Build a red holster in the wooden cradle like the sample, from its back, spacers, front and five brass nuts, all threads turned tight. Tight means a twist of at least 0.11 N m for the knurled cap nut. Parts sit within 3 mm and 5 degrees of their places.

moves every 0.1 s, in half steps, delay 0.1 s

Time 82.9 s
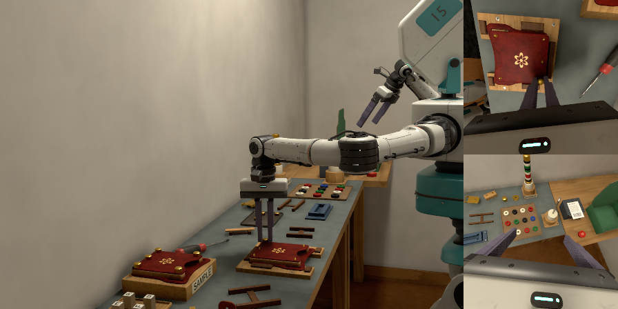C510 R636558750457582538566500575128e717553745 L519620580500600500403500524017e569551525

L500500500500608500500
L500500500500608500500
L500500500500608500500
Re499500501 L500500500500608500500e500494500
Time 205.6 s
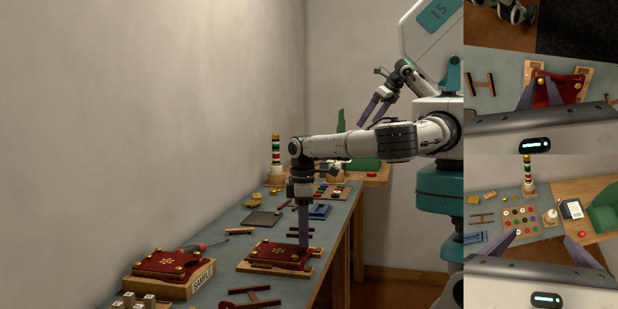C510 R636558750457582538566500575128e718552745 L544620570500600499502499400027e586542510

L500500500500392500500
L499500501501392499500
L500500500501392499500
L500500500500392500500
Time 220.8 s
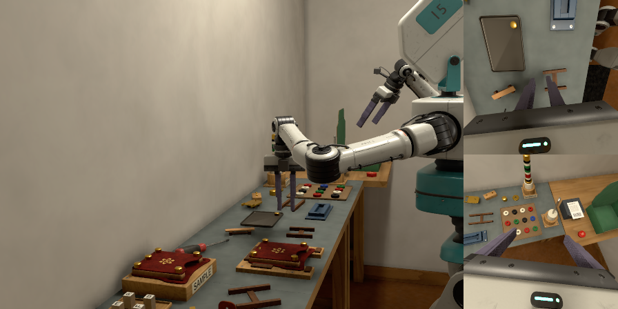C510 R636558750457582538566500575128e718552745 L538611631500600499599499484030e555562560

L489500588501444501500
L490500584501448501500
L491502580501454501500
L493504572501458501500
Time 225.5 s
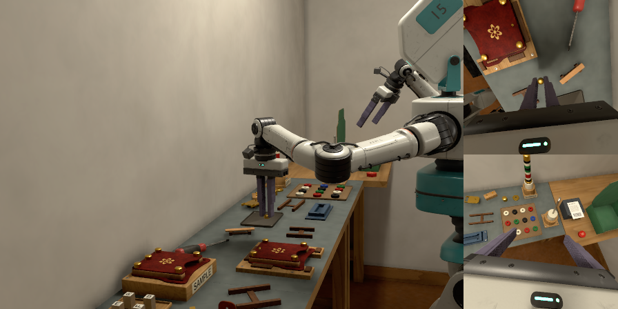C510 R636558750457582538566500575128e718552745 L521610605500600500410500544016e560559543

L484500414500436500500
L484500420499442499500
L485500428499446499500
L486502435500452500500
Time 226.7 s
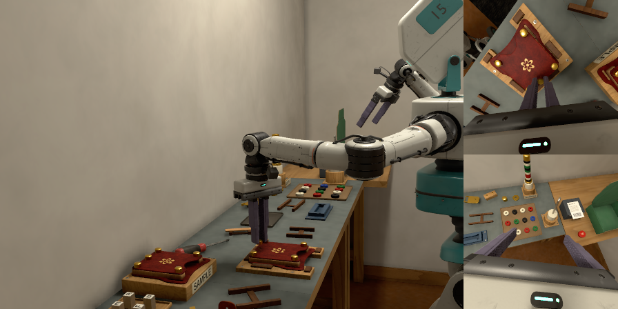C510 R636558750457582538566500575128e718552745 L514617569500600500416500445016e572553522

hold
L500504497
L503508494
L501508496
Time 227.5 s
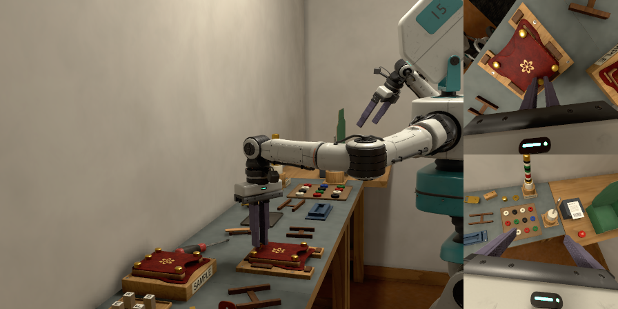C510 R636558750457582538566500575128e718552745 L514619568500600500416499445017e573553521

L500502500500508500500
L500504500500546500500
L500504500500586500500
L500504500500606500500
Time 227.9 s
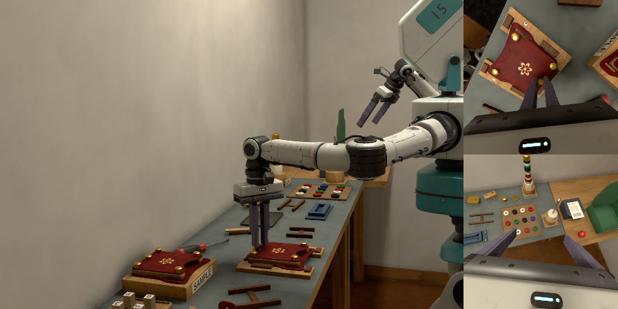C510 R636558750457582538566500575128e718552745 L514619568500600500406500467016e573553521

L500504500500610500500
L501504501500610500500
L501504501500610500500
L501504501500610500500
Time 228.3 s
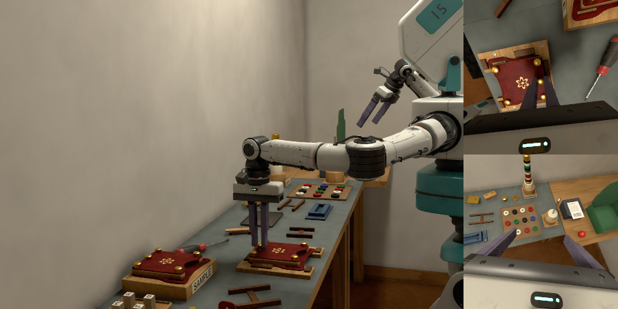C510 R636558750457582538566500575128e718552745 L514619568500600500412500548016e573553522

L501504501500608500500
L501504501500608500500
L503504500500610500500
L503504500500610500500
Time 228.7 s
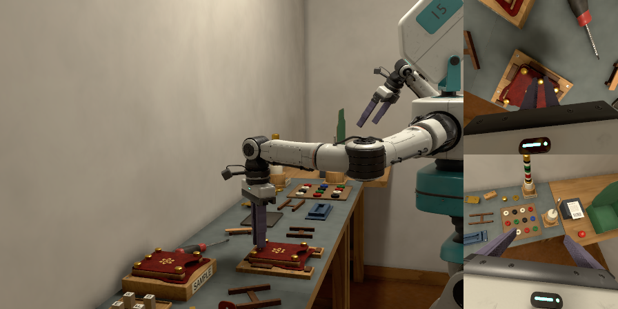C510 R636558750457582538566500575128e718552745 L514619568500600500476500597016e572554522

L503504500500610500500
L503504500499610499500
L503504500499610499500
L501504499499610499500
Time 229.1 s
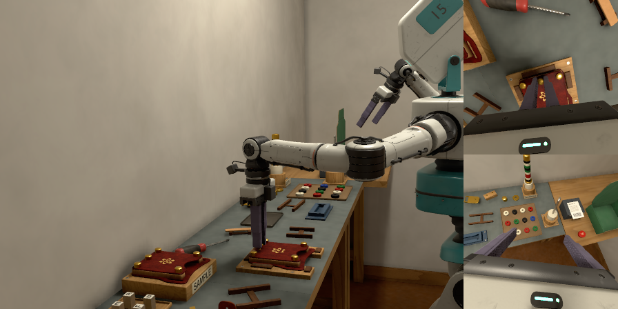C510 R636558750457582538566500575128e718552745 L514619569500600500556501583016e572554522

L501504499500610500500e500492497
L501504499500608500500
L501504499500608500500
L501504499499610501500
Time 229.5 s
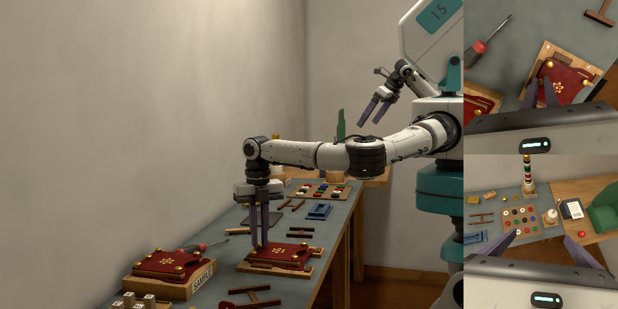C510 R636558750457582538566500575128e718552745 L514619569500600500599500514016e573553522

L501504499499610501500
L501504499499608501500
L500504497499608499500
L500504497499610499500
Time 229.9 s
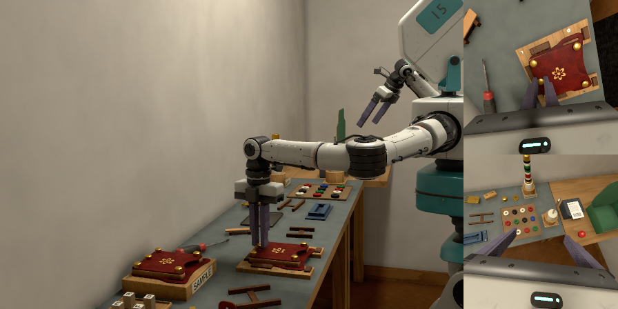C510 R636558750457582538566500575128e718552745 L514619569499600500577501436016e573553521

L500504497499610501500
L500504497499608501500
L499504499500608500500
L499504499500610500500
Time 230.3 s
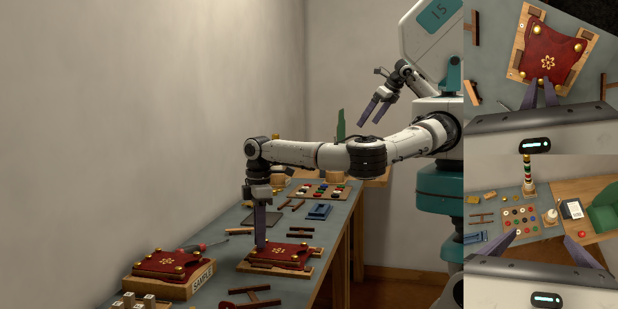C510 R636558750457582538566500575128e718552745 L514619568499600500504500400016e573553521

L500504500499602501500
L500504500499562501500
L500504500500522500500
hold
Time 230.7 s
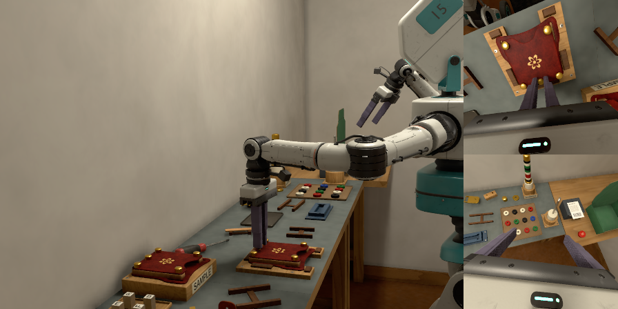C510 R636558750457582538566500575128e718552745 L514619568499600500448500415016e573553521

hold
L500504500499502499511
L500504500499496499500
L500504500500454500500
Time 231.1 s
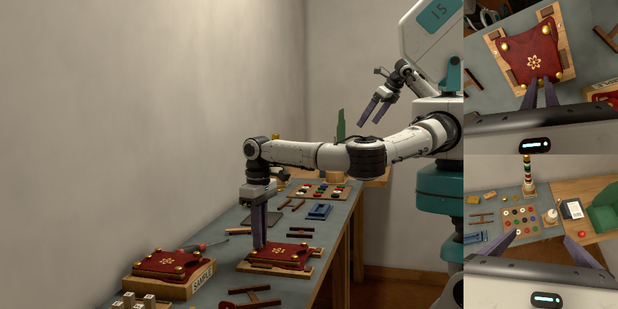C510 R636558750457582538566500575128e718552745 L514619568500600500447500415016e573553521

L500504500500412500500
L500504500500394500500
L499500501500390500500
L500498500500392500500
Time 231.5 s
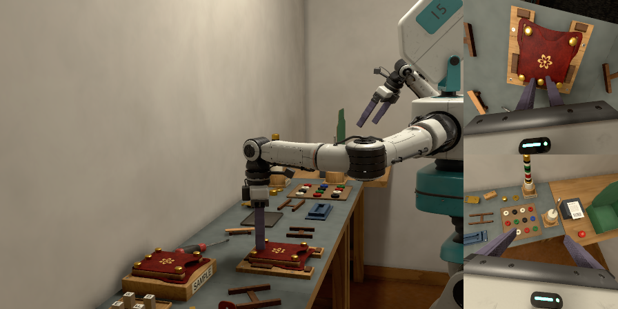C510 R636558750457582538566500575128e718552745 L514620568500600500510500400027e573553521

L500500500500392500500
L499500499500392500500
L500500500501392499500
L500500500501392499500e500492497
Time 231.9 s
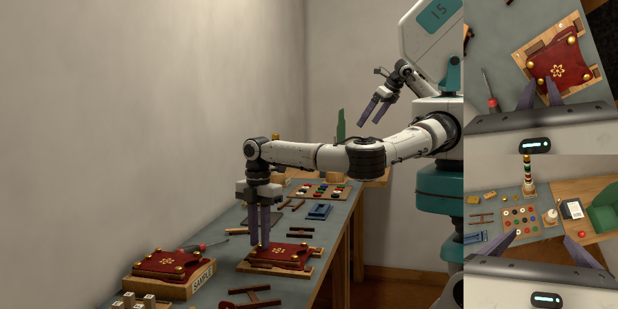C510 R636558750457582538566500575128e718552745 L514620568500600499580500440027e573554522

L500500500500392500500
L500500500500390500500
L500502500500392500500
L500502500500392500500
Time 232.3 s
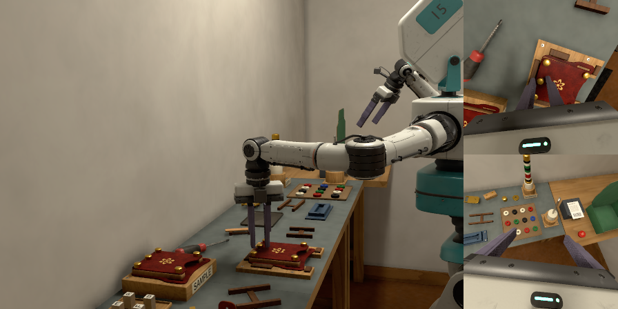C510 R636558750457582538566500575128e718552745 L514620568500600500598500520027e573553522

L500500500500392500500
L500500500500392500500
L500500500500392500500
L500500500500392500500
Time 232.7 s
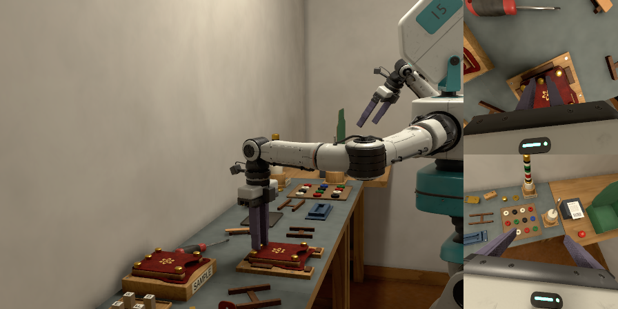C510 R636558750457582538566500575128e718552745 L514620568500600500551500586027e573553522

L500500500500392500500
L500500500500390500500
L500500500500390500500
L500500500500392500500
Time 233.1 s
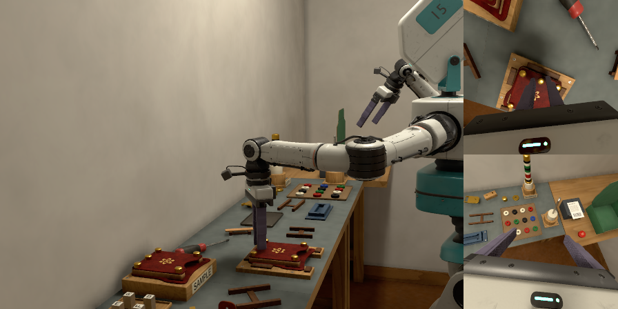C510 R636558750457582538566500575128e718552745 L514620568500600500470500595027e573553521

L500500500500392500500
L500500500500392500500
L500500500500392500500
L500500500500392500500
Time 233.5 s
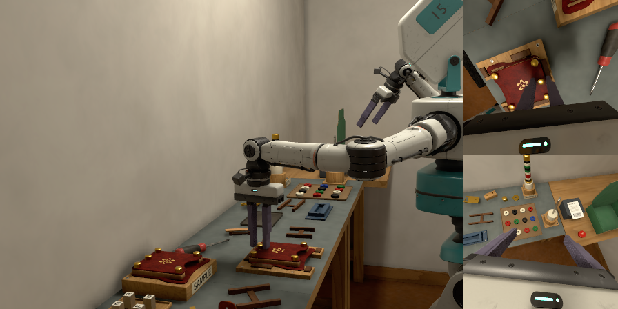C510 R636558750457582538566500575128e718552745 L514620568499600500409500542027e573553521

L500500500500392500500
L500500500501392499500
L500500500501400499500
L500500500499438499500
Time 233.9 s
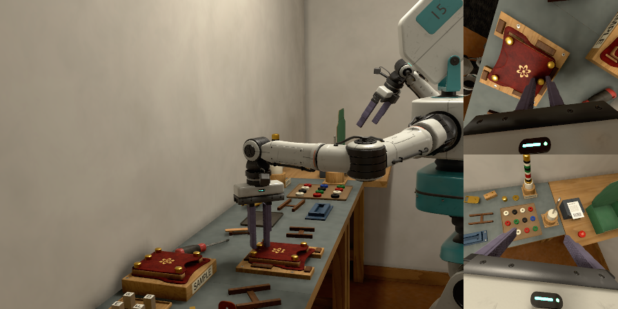C510 R636558750457582538566500575128e718552745 L514620568500600500408500462027e573554521

L500500500499478499500
hold
L500500500
L500500500500502500480
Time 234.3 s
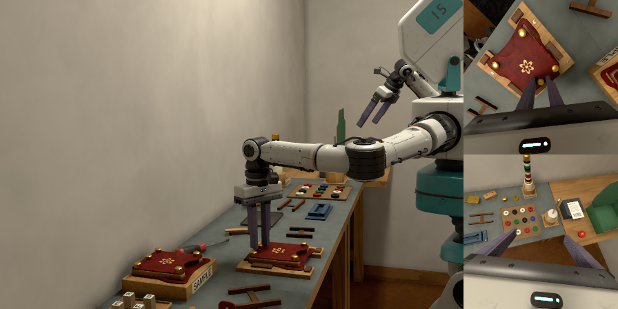C510 R636558750457582538566500575128e718552745 L514620568500600500416500445027e573554522

hold
L500500500500510500500
L500500500500548500500
L500500500500588500500e499492499
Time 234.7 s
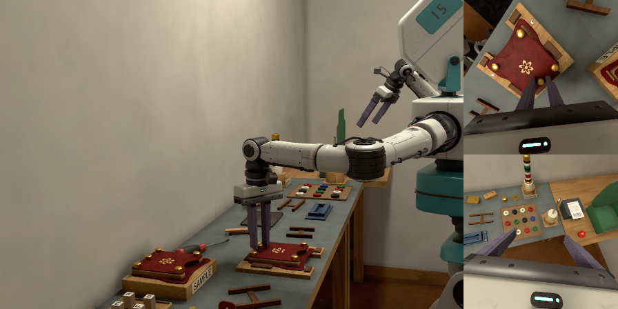C510 R636558750457582538566500575128e718552745 L514620568500600500412500453018e572554522

L500500500500606500500
L500500500500608500500
L500500500500608500500
L500500500500608500500
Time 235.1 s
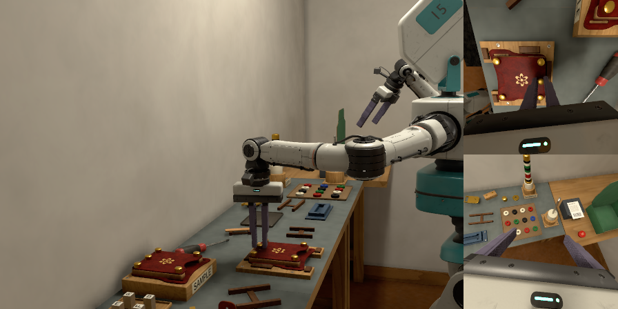C510 R636558750457582538566500575128e718552745 L514620568500600499405500530017e572553522

L500500500500608500500
L501500501500608500500
L503500500500608500500
L503500500500608500500
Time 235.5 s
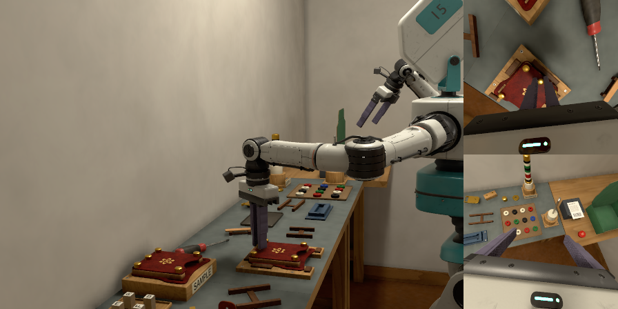C510 R636558750457582538566500575128e718552745 L514620568500600499458501591017e572553522

L501500499500608500500
L501500499500608500500
L501500499500608500500
L503500500500608500500
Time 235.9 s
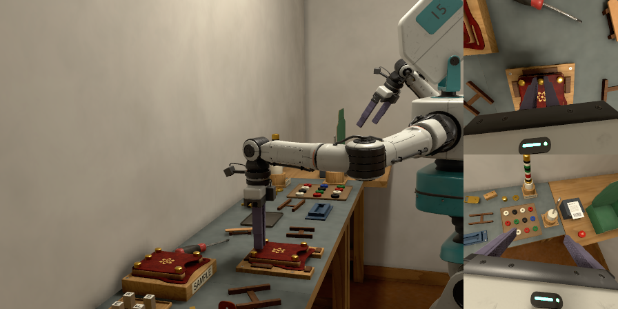C510 R636558750457582538566500575128e718552745 L514620568499600500539501592017e573553522

L503500500500608500500
L503500500500608500500
L501500499499608499500
L501500499499608499500
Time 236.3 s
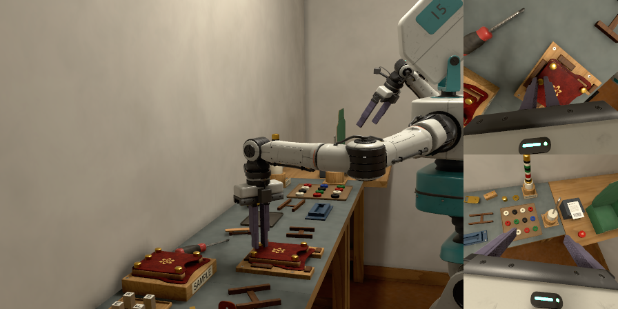C510 R636558750457582538566500575128e718552745 L514620568499600500594501533017e573553521

L501500499500606500500
L501500499500606500500
L500500500499608501500
L500500500499608501500
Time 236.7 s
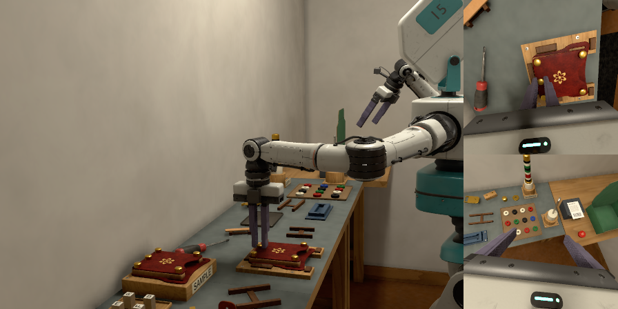C510 R636558750457582538566500575128e718552745 L514620568500600500588500453017e573553521

L500500500500608500500
L500500500500608500500e499492499
L500500500500608500500
L500500500500608500500
